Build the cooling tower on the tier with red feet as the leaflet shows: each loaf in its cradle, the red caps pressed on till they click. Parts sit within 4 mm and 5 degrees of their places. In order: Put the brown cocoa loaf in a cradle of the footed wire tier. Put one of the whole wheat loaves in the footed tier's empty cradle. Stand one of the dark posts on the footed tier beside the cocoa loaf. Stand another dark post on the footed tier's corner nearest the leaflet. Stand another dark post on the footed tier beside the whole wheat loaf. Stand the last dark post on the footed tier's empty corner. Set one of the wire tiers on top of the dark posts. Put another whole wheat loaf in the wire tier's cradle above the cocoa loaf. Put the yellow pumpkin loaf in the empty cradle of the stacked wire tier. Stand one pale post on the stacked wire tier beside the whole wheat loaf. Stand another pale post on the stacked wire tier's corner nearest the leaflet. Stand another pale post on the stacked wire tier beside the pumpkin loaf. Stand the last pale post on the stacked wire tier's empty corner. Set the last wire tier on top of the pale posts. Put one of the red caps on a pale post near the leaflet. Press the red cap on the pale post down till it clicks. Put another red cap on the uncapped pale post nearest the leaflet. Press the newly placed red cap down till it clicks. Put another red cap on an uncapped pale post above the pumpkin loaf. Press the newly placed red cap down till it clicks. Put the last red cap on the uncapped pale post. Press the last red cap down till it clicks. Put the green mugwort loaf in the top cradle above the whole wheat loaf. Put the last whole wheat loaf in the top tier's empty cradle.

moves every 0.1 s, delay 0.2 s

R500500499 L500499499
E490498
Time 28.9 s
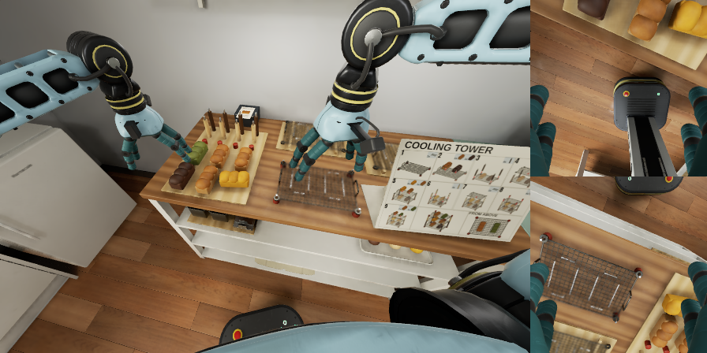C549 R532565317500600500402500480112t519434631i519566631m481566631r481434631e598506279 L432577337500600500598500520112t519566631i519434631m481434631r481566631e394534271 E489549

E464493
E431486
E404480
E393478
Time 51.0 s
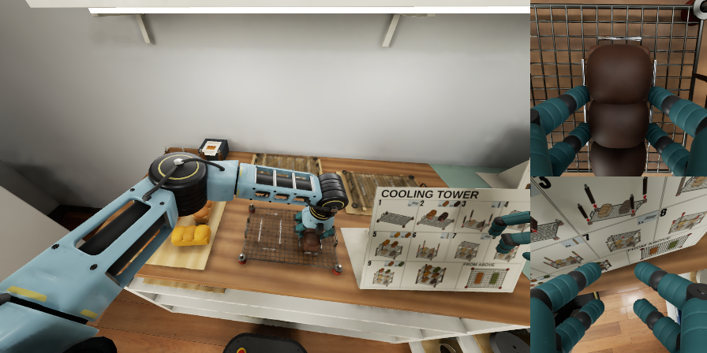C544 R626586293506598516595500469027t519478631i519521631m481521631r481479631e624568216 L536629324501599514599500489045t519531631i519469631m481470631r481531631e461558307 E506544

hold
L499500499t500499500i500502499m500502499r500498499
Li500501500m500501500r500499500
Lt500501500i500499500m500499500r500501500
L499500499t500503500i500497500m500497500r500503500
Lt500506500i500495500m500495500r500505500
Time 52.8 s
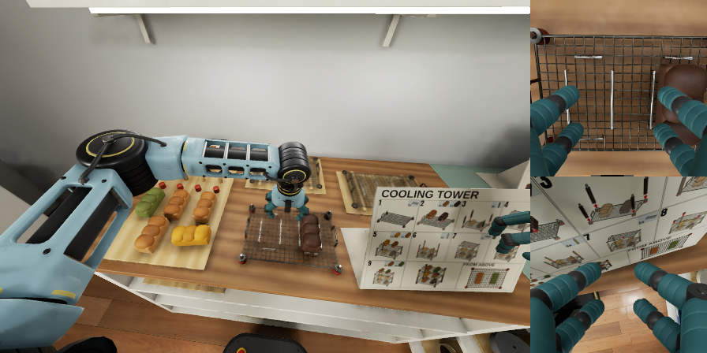C544 R627586293505598516595500469027t519478631i519521631m481521631r481479631e624569216 L510611332503598518599499489064t519540631i519460631m481460631r481540631e433548309 E506544

L433503519503500500500
L433503519
L433503519503500501500
L434503518
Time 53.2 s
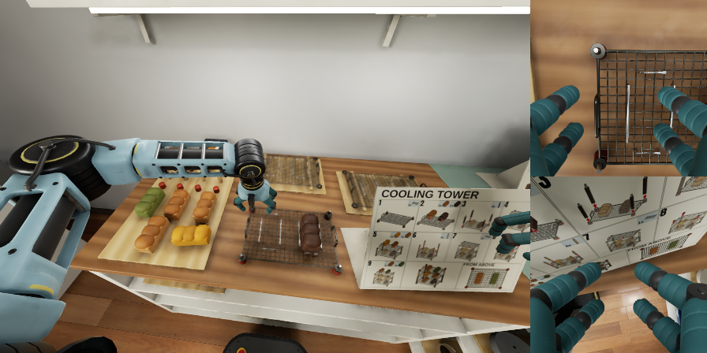C544 R627586293505598516595500469027t519478631i519521631m481521631r481479631e624569216 L487612339503598521599499489064t519540631i519460631m481460631r481540631e412548304 E506544

L434503518503500501500
L435503518503500500500e461501470
L435504518503500500500
L440506517503500500500
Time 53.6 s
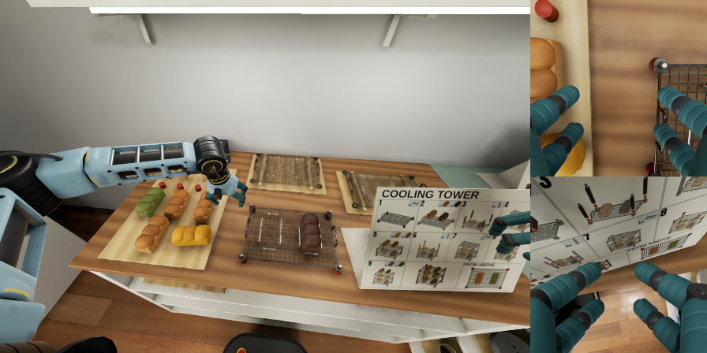C544 R627586293505598516595500469027t519478631i519521631m481521631r481479631e624569216 L465613346503597524599499489064t519540631i519460631m481460631r481540631e397550294 E506544

L447510515
L462516510
L476520506
L489518502
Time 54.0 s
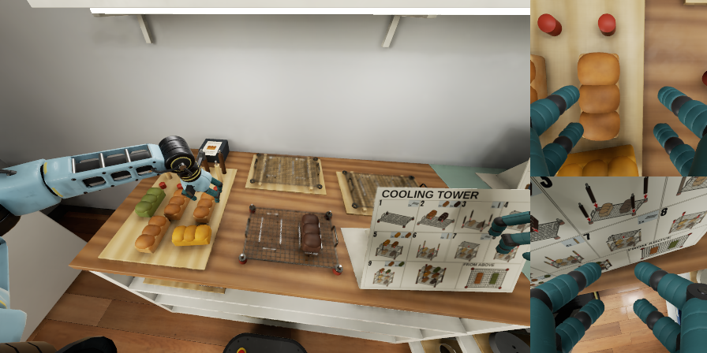C544 R627586293506598516595500469027t519478631i519521631m481521631r481479631e624569217 L446617351504596527599499488064t519540631i519460631m481460631r481540631e388551285 E506544

L496513500
L499506499
hold
hold
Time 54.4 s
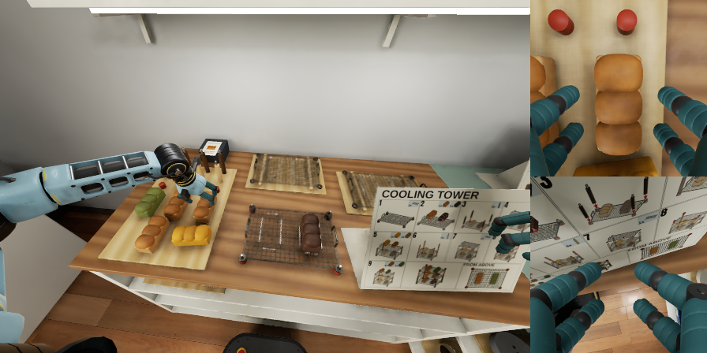C544 R627586293506598516595500469027t519478631i519521631m481521631r481479631e624569216 L443622352503596527599500489064t519540631i519460631m481460631r481540631e388553285 E506544

hold
L500501499
L500503499
L499505499
L499506499501499500500
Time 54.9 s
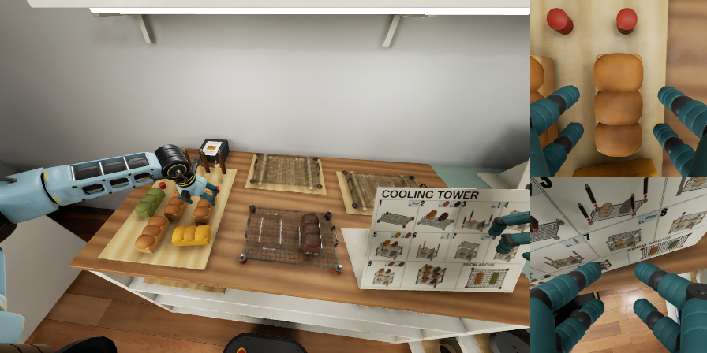C544 R627586293506598516595500469027t519478631i519521631m481521631r481479631e624569216 L443623352503596527599500489064t519540631i519460631m481460631r481540631e388553285 E506544

L499507499
L499507499
L499507499
L499507499
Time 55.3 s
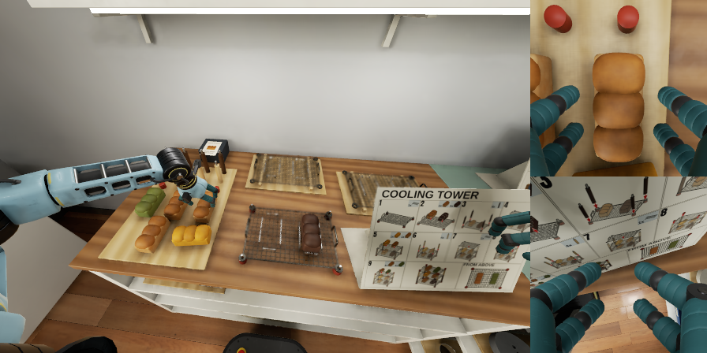C544 R627586293506598516595500469027t519478631i519521631m481521631r481479631e624569216 L443625352503596528599500489064t519540631i519460631m481460631r481540631e388554285 E506544

L499507499
L500506499
L500506498
L500506498
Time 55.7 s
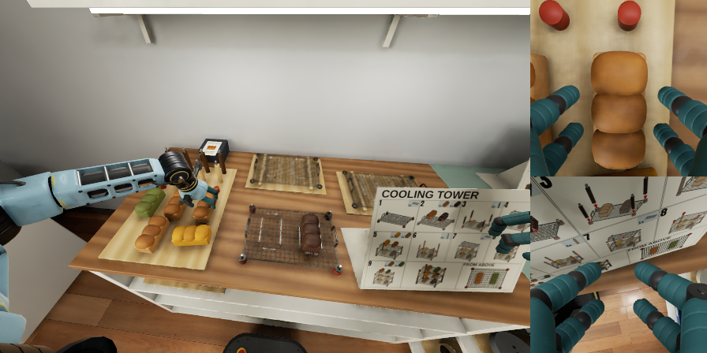C544 R627586293506598516595500469027t519478631i519521631m481521631r481479631e624569216 L443628352503596528599500489064t519540631i519460631m481460631r481540631e388555285 E506544

L499507498
L499507499
L499507499
L500507499
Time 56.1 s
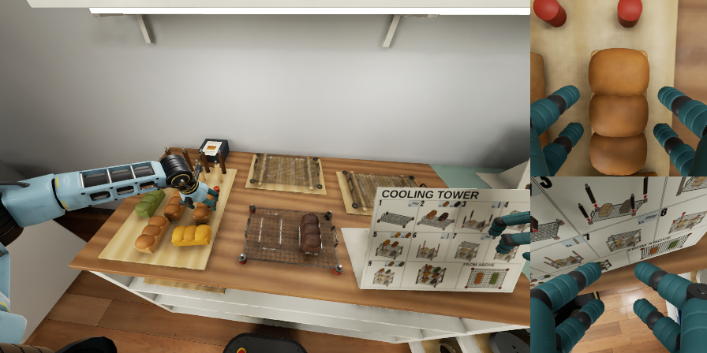C544 R627586293506598516595500469027t519478631i519521631m481521631r481479631e624569216 L443630352503596527599500490064t519540631i519460631m481460631r481540631e388556285 E506544

L500506499
L499505499
L499503499
hold
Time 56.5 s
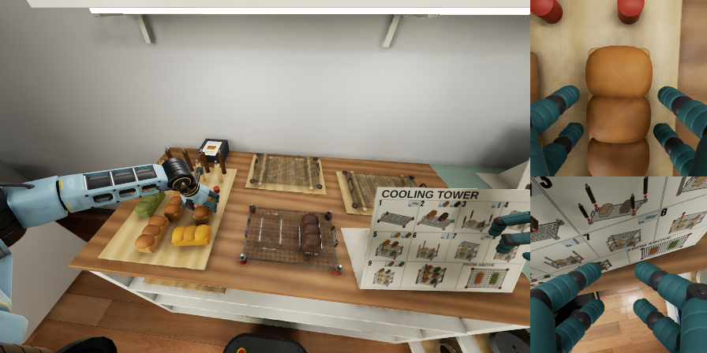C544 R627586293506598516595500469027t519478631i519521631m481521631r481479631e624569216 L443632352503596528599500490064t519540631i519460631m481460631r481540631e389557286 E506544

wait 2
Lt500495500i500505500m500505500r500495500
hold
Lt500495500i500505500m500505500r500495500
Lt500495500i500505500m500505500r500495500
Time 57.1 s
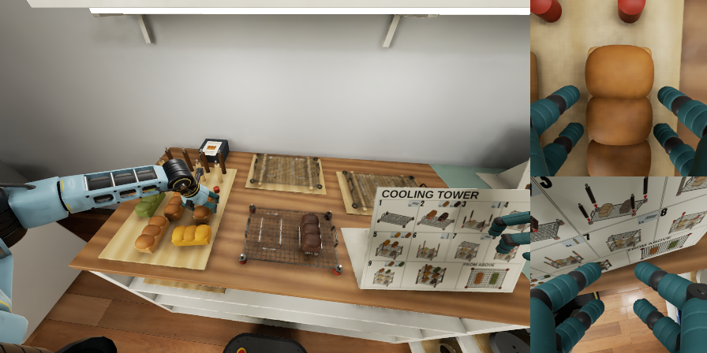C544 R627586293506598516595500469027t519478631i519521631m481521631r481479631e624569216 L443633352503596528599500489060t519538631i519462631m481462631r481538631e389557286 E506544

Lt500495500i500505500m500505500r500495500
Lt500500501i500505500m500505500r500495500
Lt500499500i500502500m500502500r500499500
Lt500496499i500506499m500506499r500494499
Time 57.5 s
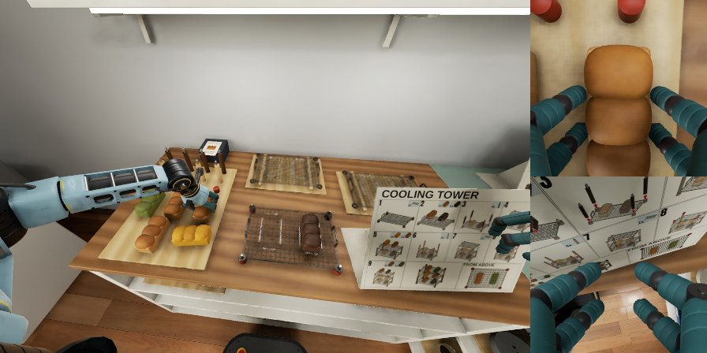C544 R627586293506598516595500469027t519478631i519521631m481521631r481479631e624569216 L443633352503596528599500489051t519534631i519467631m481467631r481534631e389557286 E506544

L500495499t500495499i500505499m500505499
L500482499
L506470497e499488500
L520463491
L535466484r500496500
L549476479
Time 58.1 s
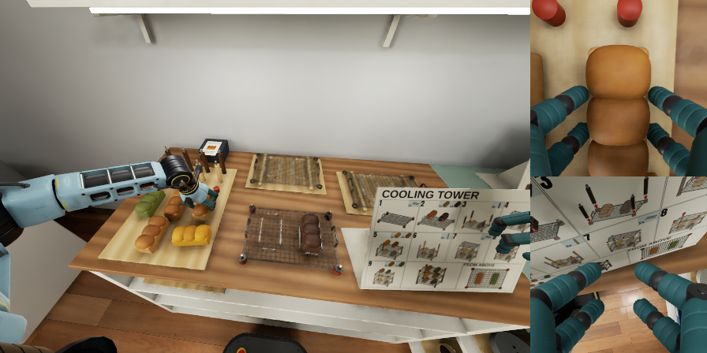C544 R627586293506598516595500469027t519478631i519521631m481521631r481479631e624569216 L444627351503596528599500489048t519531631i519468631m481468631r481532631e389554285 E506544

L557486476t500498500i500504500m500504500
L561491475
L562492474e535495529
L561493474e540494529
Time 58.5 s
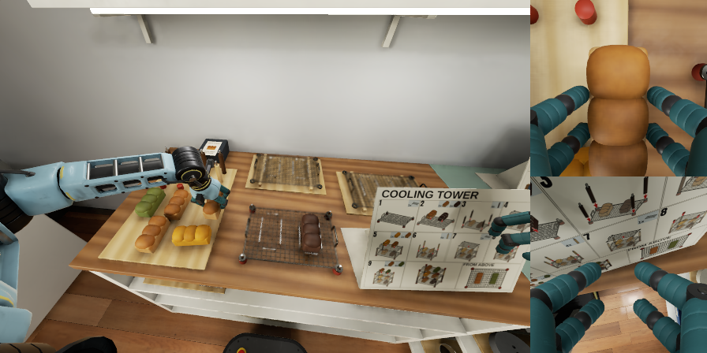C544 R627586293506598516595500469027t519478631i519521631m481521631r481479631e624569217 L461619345503596528599500490046t519531631i519468631m481469631r481531631e396552293 E506544

L561493474
L561494474
L559494475
L554498476
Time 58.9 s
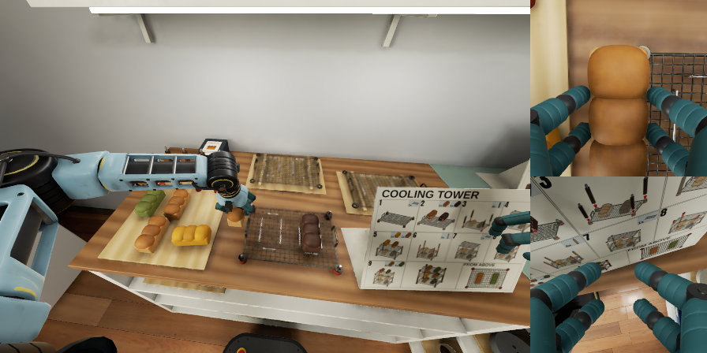C544 R627586293506598516595500469027t519478631i519521631m481521631r481479631e624568216 L483616336502596528599501490046t519531631i519469631m481469631r481531631e410550303 E506544

L545503480
L531512485
L518516492
L507515496
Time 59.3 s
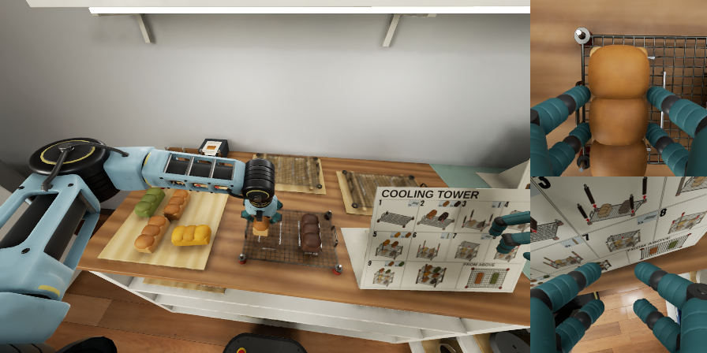C544 R627586293506598516595500469027t519478631i519521631m481521631r481479631e624568216 L501616328502596527599501490046t519531631i519469631m481469631r481531631e425551308 E506544

L501510498
L499505499
hold
L499500499
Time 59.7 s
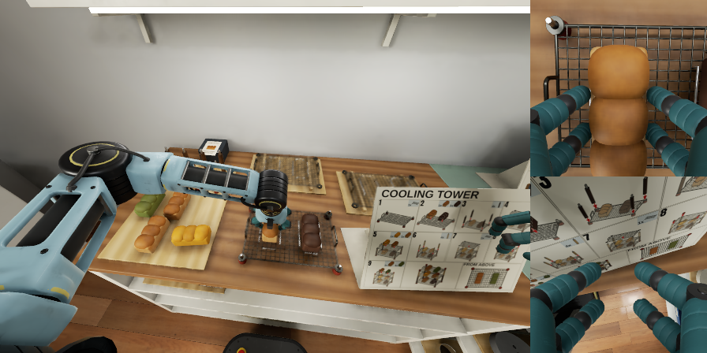C544 R627586293506598516595500469027t519478631i519521631m481521631r481479631e624568216 L504621327503596527599500490045t519531631i519469631m481469631r481531631e428553309 E506544

hold
hold
L498508498
L498516498500501500500
L499519498
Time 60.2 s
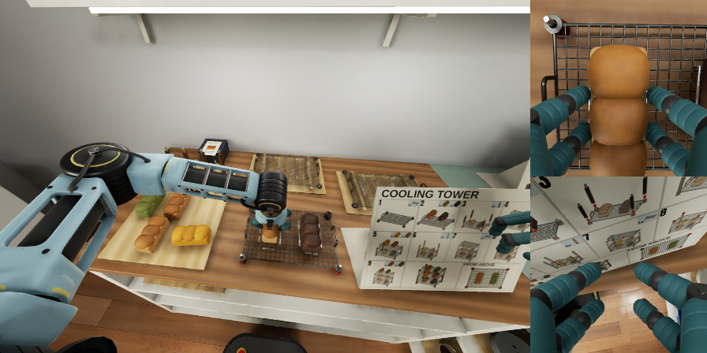C544 R627586293506598516595500469027t519478631i519521631m481521631r481479631e624568216 L504622327503596528599500489045t519531631i519469631m481469631r481531631e427554309 E506544

L499516498
L499511499
L499507499
hold
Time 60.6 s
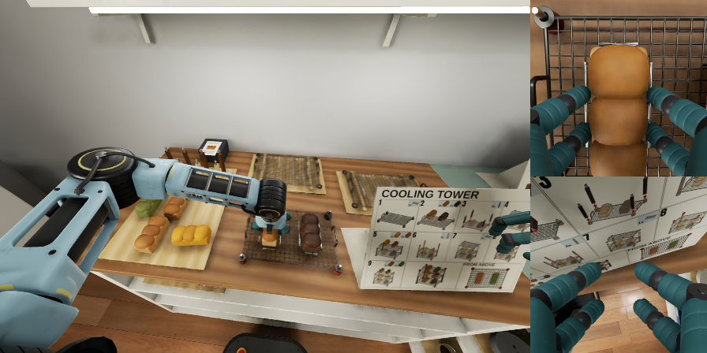C544 R627586293506598516595500469027t519478631i519521631m481521631r481479631e624568216 L504628327503596527599500489045t519531631i519469631m481469631r481531631e428557309 E506544

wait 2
L499500499t500499500i500501500m500501500r500499500
L499501499t499500500i500499500m500499500r500500499
Lt500502500i500498500m500498500r500502500
Lt500505500i500496500m500496500r500504500
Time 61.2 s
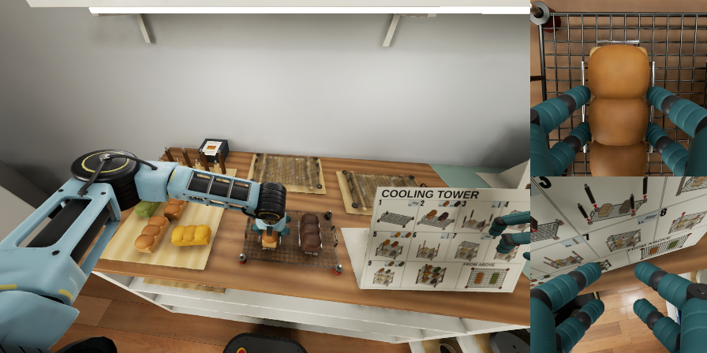C544 R627586293506598516595500469027t519478631i519521631m481521631r481479631e624568217 L504629327503596527599500489046t518531631i519469631m481469631r481531631e428557309 E506544

Lt500509500i500491500m500491500r500509500
L499497499r500508500
L499486499i500495500
L497472501
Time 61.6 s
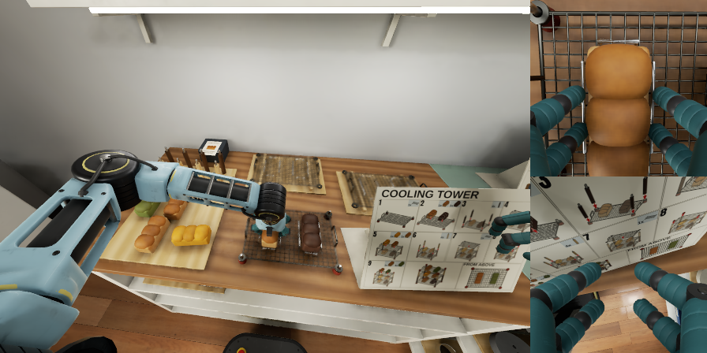C544 R627586293506598516595500469027t519478631i519521631m481521631r481479631e624568216 L504629327503596527599500489061t518539631i519462631m481462631r481538631e428557309 E506544

Re500500500 L488462508502500500500e487478498
L477459517504500500500
L465467527506500499500
L456477535507500499500
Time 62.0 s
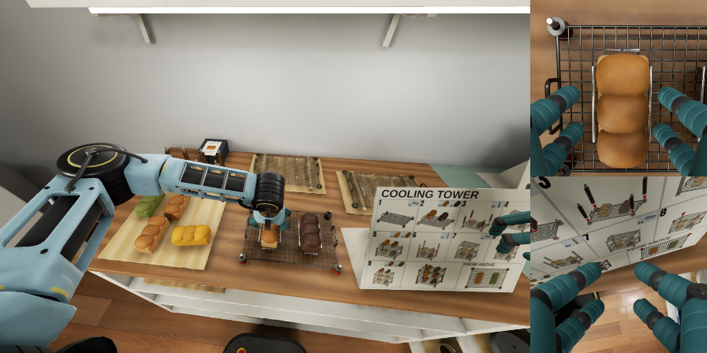C544 R627586293505598516595500469027t519478631i519521631m481521631r481479631e624569217 L501619329503595530599500489064t518540631i519460631m481460631r481540631e424551308 E506544

L450486540508500499500
L448489541508499500500
L448489541509499499500
L448489540509499499500
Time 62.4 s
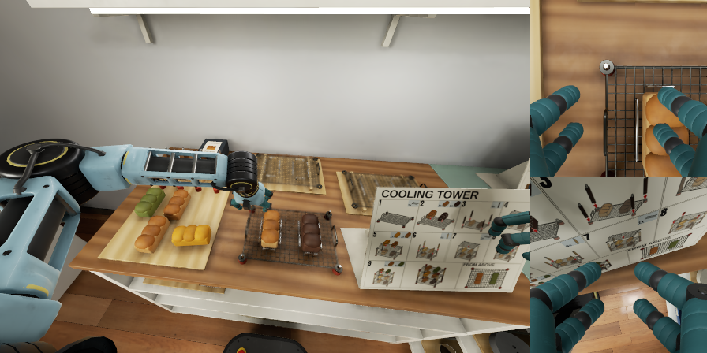C544 R627586293506598516595500469027t519478631i519521631m481521631r481479631e624569217 L486612343505593538599500489064t518540631i519460631m481460631r481540631e410549302 E506544

L448489540509500499500
L448489540509500500500
L448489541509500500500
L449489541509499500500e482499484
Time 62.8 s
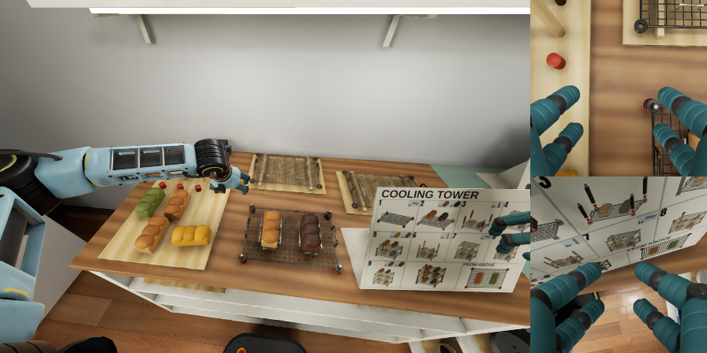C544 R627586293505598516595500469027t519478631i519521631m481521631r481479631e624569217 L468608358506588547599500489064t518540631i519460631m481460631r481540631e398549295 E506544

L449489541509499499500e484500485
L449489541509500499500e486500486
L448489540509500499500e490501490
L448489540509500499500
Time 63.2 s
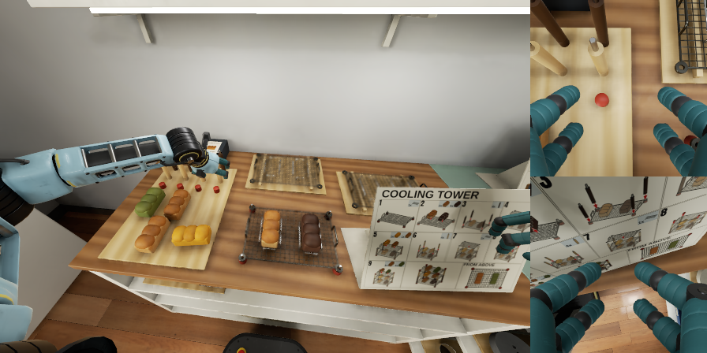C544 R627586293506598516595500469027t519478631i519521631m481521631r481479631e624569217 L450604373506583555599500489064t518540631i519460631m481460631r481540631e392549289 E506544

L448489541509499499500
L449489541509499499500
L449489541509499499500
L450490540510500499500
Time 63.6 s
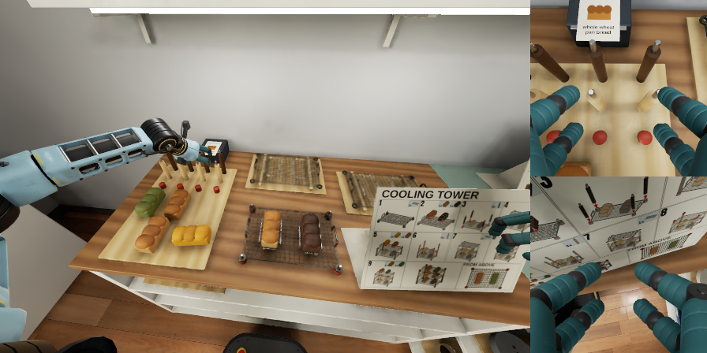C544 R627586293506598516595500469027t519478631i519521631m481521631r481479631e624569217 L433601387507577563599499489064t518540631i519460631m481460631r481540631e390550287 E506544

L453493537509500500500
L459498532509499500500
L471507523
L482515514
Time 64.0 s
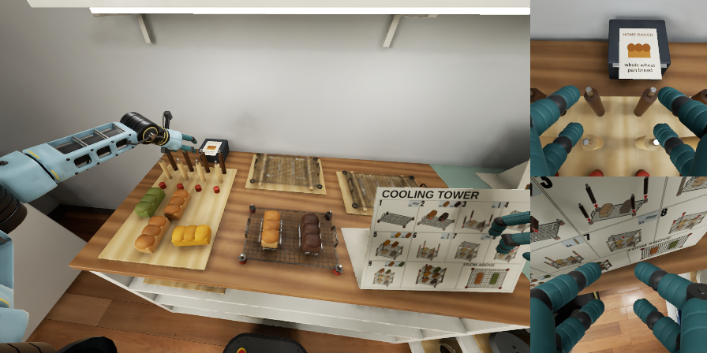C544 R627586293506598516595500469027t519478631i519521631m481521631r481479631e624569216 L416598401508570571599500489064t518540631i519460631m481460631r481540631e391552288 E506544

L492516506502500500500
L498512502
L500506500
hold
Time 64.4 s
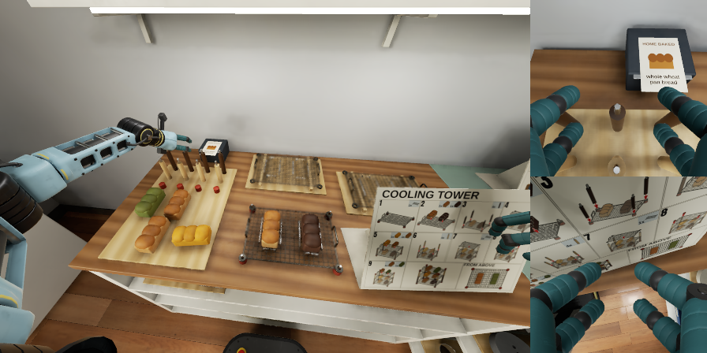C544 R627586293506598516595500469027t519478631i519521631m481521631r481479631e624569216 L411603405508568573599500490064t518540631i519460631m481460631r481540631e393554290 E506544

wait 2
L500500499
hold
L501500498
L501500498
hold
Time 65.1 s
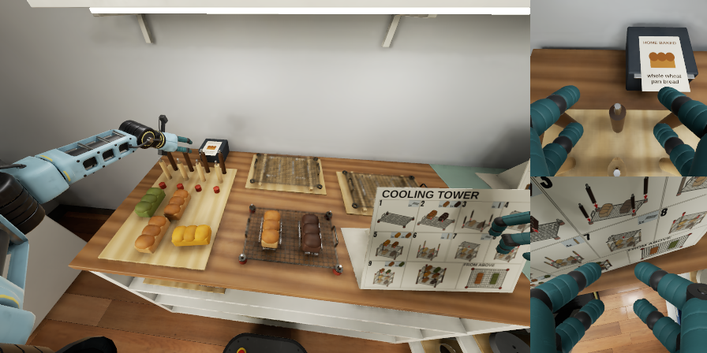C544 R627586293506598516595500469027t519478631i519521631m481521631r481479631e624569216 L412604405508568573599500490064t518540631i519460631m481460631r481540631e393555290 E506544

hold
L499517499t500494500i500506500m500506500r500494500
L499535498t500488500i500512500m500512500r500488500
L499548498t500488500i500512500m500512500r500488500
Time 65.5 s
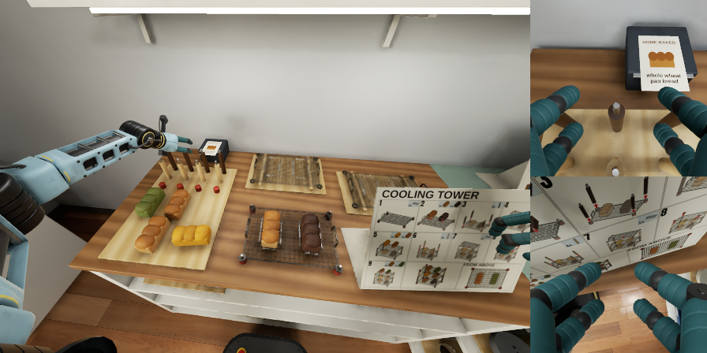C544 R627586293506598516595500469027t519478631i519521631m481521631r481479631e624569216 L412604405508568573599500490064t518540631i519460631m481460631r481540631e393555290 E506544

L498548498i500507500
L498539498t500496499i500506499m500506499r500494499
L499528498t500497500i500505500m500505500r500496500
L499515498i500504500m500504500r500497500
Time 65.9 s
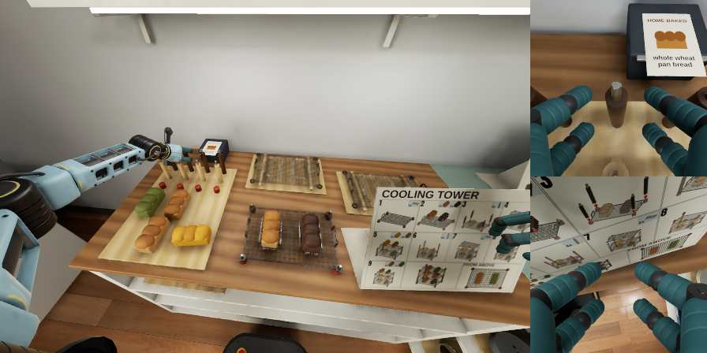C544 R627586293506598516595500469027t519478631i519521631m481521631r481479631e624569216 L411620405508568573599500490040t518527631i519471631m481471631r481528631e396561292 E506544

Lt500497500i500505499m500505499r500495499
L500501499t500499500i500502500m500502500r500498500
Li500499500m500499500r500500501
Lr500501501
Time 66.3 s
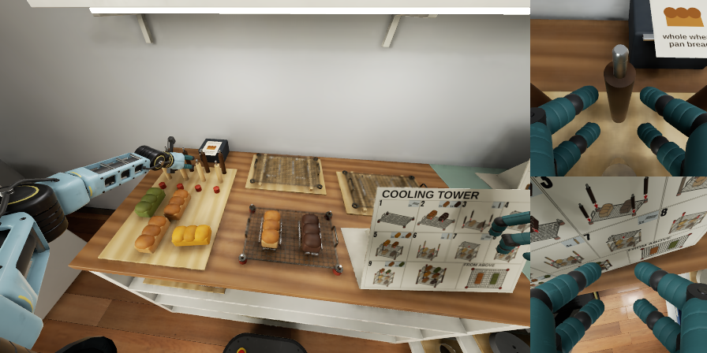C544 R627586293506598516595500469027t519478631i519521631m481521631r481479631e624569216 L411625405508568573599500490031t518524631i519477631m481477631r481524630e397563292 E506544

Li500499500
hold
hold
L500498498
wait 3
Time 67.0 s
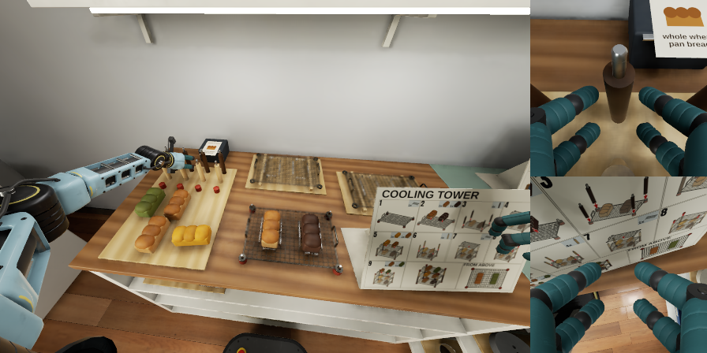C544 R627586293506598516595500469027t519478631i519521631m481521631r481479631e624569216 L411625405508568573599500490032t518524631i519476631m481475631r481524631e396563292 E506544

L500499500t500495500i500505500m500505500r500494500
Lt500489500i500511500m500511500r500488500
Lt500492500i500508500m500509500r500492500
Lt500496499i500506498m500506498r500493498
Lt500492497i500514495m500513495r500487494
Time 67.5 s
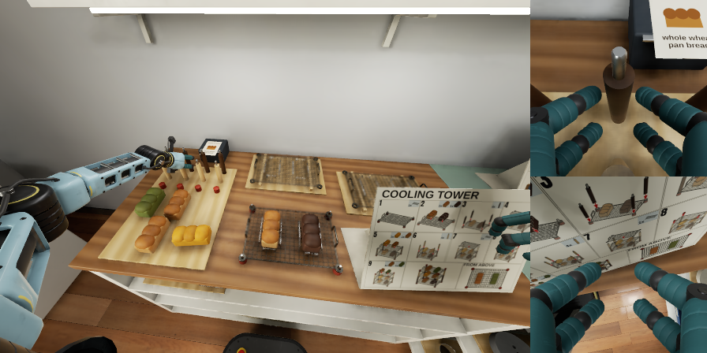C544 R627586293506598516595500469027t519478631i519521631m481521631r481479631e624569216 L411625405508568573599500490019t518517631i519482631m481482631r481517631e397563293 E506544

Lt500487494i500521490m500519491r500480490
Li500521491r500483492
Lt500486495i500521491m500511495r500488495
Lr500489495
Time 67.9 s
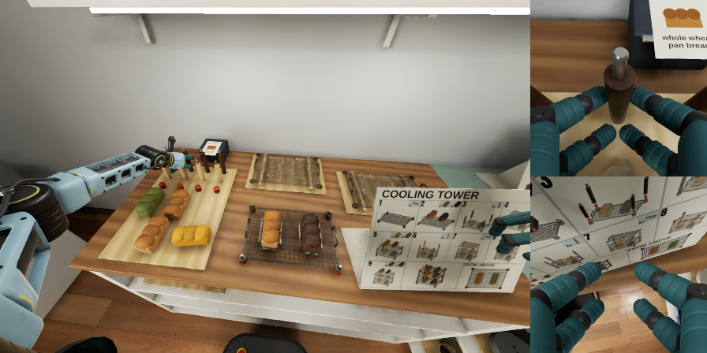C544 R627586293506598516595500469027t519478631i519521631m481521631r481479631e624569216 L411625405508568573599500490014t518515630i519485630m481494627r481505626e397563293 E506544

L500497499
L500485499m500511495e498491500
L499471499
L499454498
L500442498
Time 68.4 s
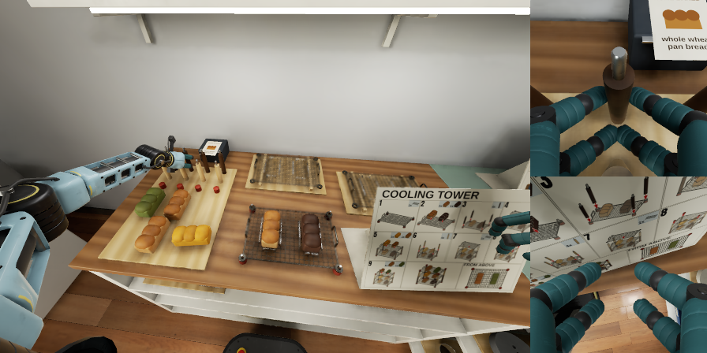C544 R627586293506598516595500469027t519478631i519521631m481521631r481479631e624569216 L411622405508568573599500490014t518515630i519484630m481493627r481505627e396560292 E506544

L501435498
L502433498
L509436495
L518441491
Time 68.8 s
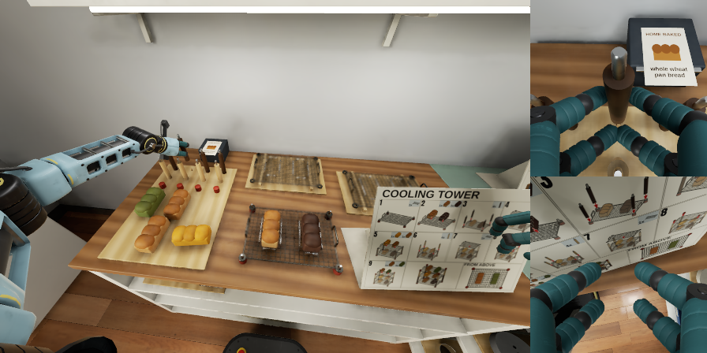C544 R627586293506598516595500469027t519478631i519521631m481521631r481479631e624569217 L411603405507568573599500490014t518515630i519484630m481493627r481505627e393553290 E506544

L534455485500503500500
L547472480500506500500e498488497
L555491477500507500500e500493500
L559504475500507500500e502496502
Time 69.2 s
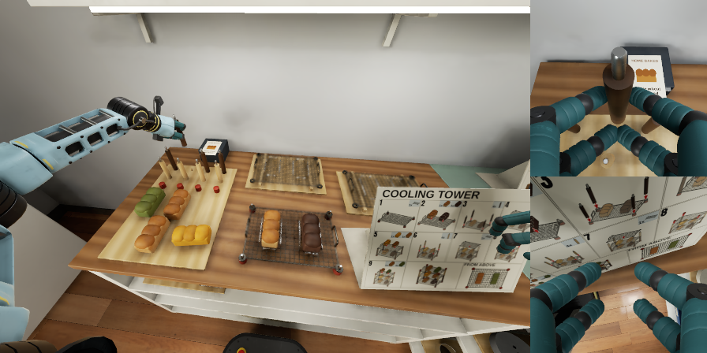C544 R627586293506598516595500469027t519478631i519521631m481521631r481479631e624569217 L419584402509568573599500488014t518515630i519484630m481493627r481505627e391547288 E506544

L560512474499507499500e504498504
L560515474499507499500
L559515474499507499500
L559515474500507500500
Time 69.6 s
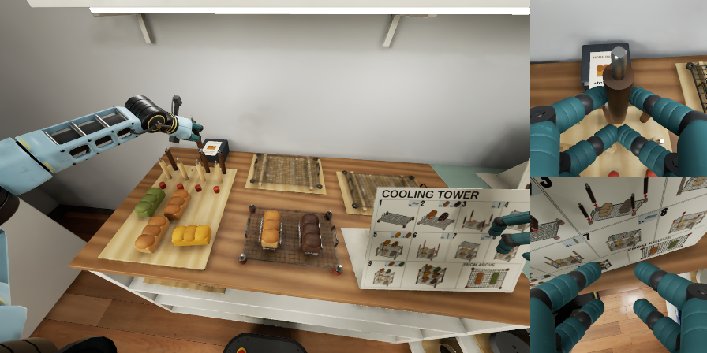C544 R627586293506598516595500469027t519478631i519521631m481521631r481479631e624569217 L439585393514568572598500480014t518515630i519484630m481493627r481505627e392546288 E506544

L559515474500507500500
L559515474500507500500
L559515474500507499500
L559514474500507499500
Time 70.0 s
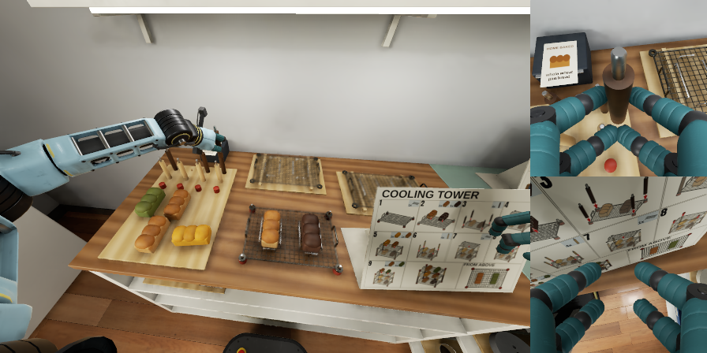C544 R627586293506598516595500469027t519478631i519521631m481521631r481479631e624569217 L460591385520568571596500473014t518515630i519484630m481493627r481505627e396548293 E506544

L559515474500507500500e524502518
L559514475500507500500
L558515475500506500500
L558514474500506500500
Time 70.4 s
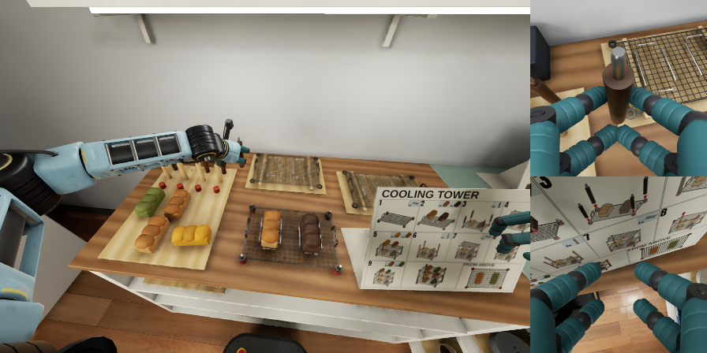C544 R627586293506598516595500469027t519478631i519521631m481521631r481479631e624569217 L481596376525568569594500465014t518515630i519484630m481493627r481505627e404549299 E506544

L558514474500506499500
L558514474500507499500
L558515474500507499500e541507515
L558514475500507500500
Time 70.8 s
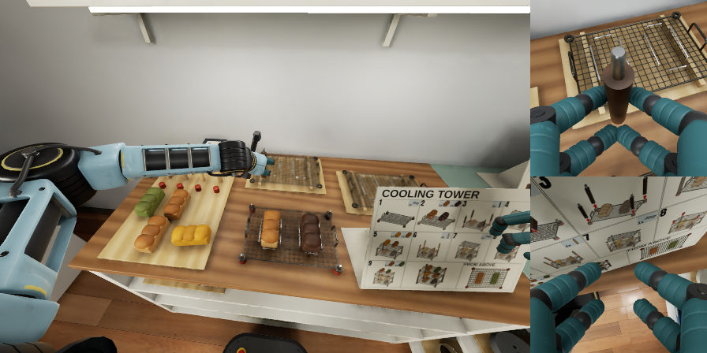C544 R627586293506598516595500469027t519478631i519521631m481521631r481479631e624569217 L502601368530568567591500458014t518515630i519484630m481493627r481505627e416551305 E506544

L558514474500507500500
L558514474500507500500
L557514474500506499500
L557514475500506499500
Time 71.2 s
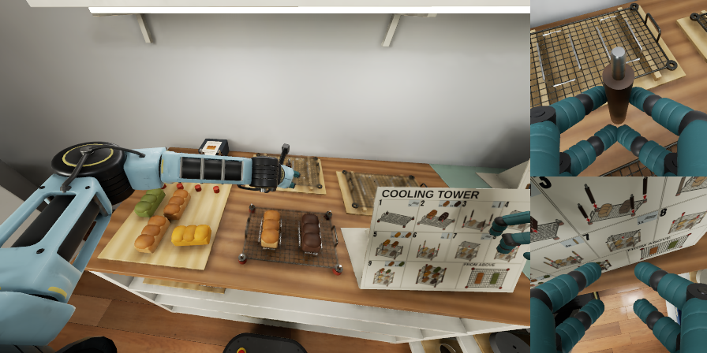C544 R627586293506598516595500469027t519478631i519521631m481521631r481479631e624569217 L523607359535568564587500451014t518515630i519484630m481493627r481505627e431554309 E506544

L553513476500506499500
L549512478500506500500
L539509482501505500500
L530507486501504499500
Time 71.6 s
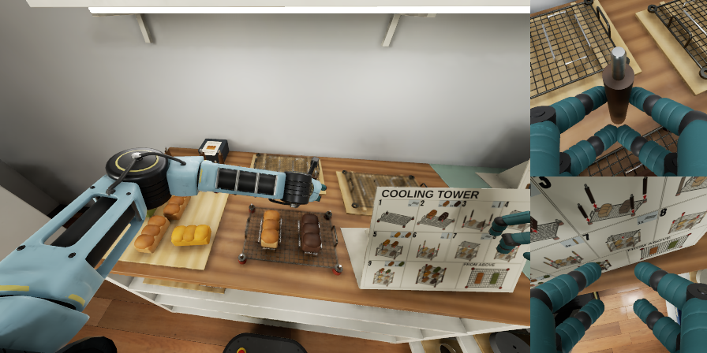C544 R627586293506598516595500469027t519478631i519521631m481521631r481479631e624569217 L543612351540569561584500445014t518515630i519484630m481493627r481505627e448559309 E506544

L519504491
L511503494
L504501496500501500500
L501500498
